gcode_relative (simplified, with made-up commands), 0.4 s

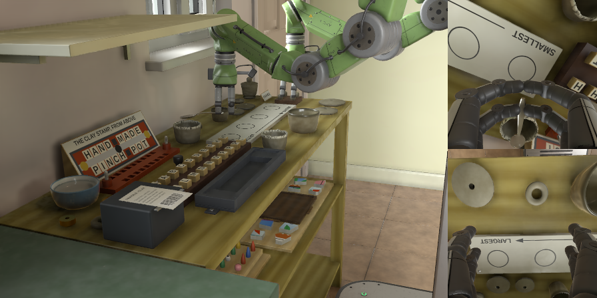R 423 -249 100, 0 0 -100, 0 100 0, 126, tips 18 -74 147, 18 74 147, -18 74 147, -18 -74 147. L 540 64 80, 3 1 -100, -40 92 0, 0, tips 18 7 130, 18 -6 130, -18 -10 130, -18 10 130. Base. Camera -60 1404 453, 39 -87 -31, -91 -40 -3

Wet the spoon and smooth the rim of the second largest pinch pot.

T2 G91 G1 X-0.3 Y1.4 Z-0.7
